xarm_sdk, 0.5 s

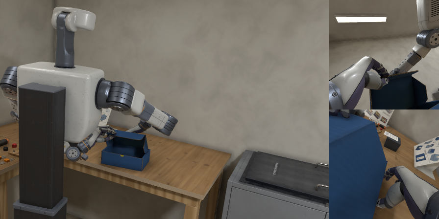R 581 -140 905, -21 1 -98, 13 99 -2, 66, tips 15 6 124, 24 87 126, 6 87 125, -10 40 66, -21 39 59. L 430 -90 1025, 64 -77 -6, -9 0 -100, 0, tips 15 -40 124, 23 -54 125, 6 -56 126, -10 -42 56, -22 -42 51. Base. Camera -1173 -608 1630, 95 16 -26, 19 -98 10
right.set_servo_cartesian([580.6, -139.7, 904.9, -178.9, -11.9, 172.3])
right.set_gripper_position(584)
right.move_thumb(14.9, 6.2, 124.3)
right.move_index(23.9, 87.0, 125.5)
right.move_middle(6.4, 87.4, 124.9)
right.move_ring(-9.5, 40.5, 65.5)
right.move_little(-21.1, 39.5, 59.1)
left.set_servo_cartesian([430.5, -89.9, 1025.0, -93.4, -3.7, -140.1])
left.set_gripper_position(0)
left.move_thumb(14.8, -40.1, 124.4)
left.move_index(23.3, -53.5, 125.1)
left.move_middle(6.1, -56.3, 125.6)
left.move_ring(-9.9, -42.3, 56.1)
left.move_little(-21.7, -41.6, 50.9)
base.move(0.0, 0.0, 0.0)

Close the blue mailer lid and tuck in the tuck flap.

right.set_servo_cartesian([580.1, -140.0, 904.7, -178.9, -11.9, 172.4])
right.set_gripper_position(586)
right.move_thumb(16.5, 5.4, 124.3)
right.move_index(23.8, 87.2, 125.6)
right.move_middle(6.3, 87.2, 125.0)
right.move_ring(-9.5, 40.5, 65.7)
right.move_little(-20.7, 39.5, 58.7)
left.set_servo_cartesian([429.4, -91.4, 1025.4, -94.5, -4.8, -139.1])
left.set_gripper_position(247)
left.move_thumb(14.6, -25.6, 124.4)
left.move_index(23.1, -68.1, 125.0)
left.move_middle(6.1, -69.3, 125.7)
left.move_ring(-9.9, -41.3, 59.3)
left.move_little(-21.8, -40.6, 54.1)
base.move(-0.1, 0.0, 0.0)
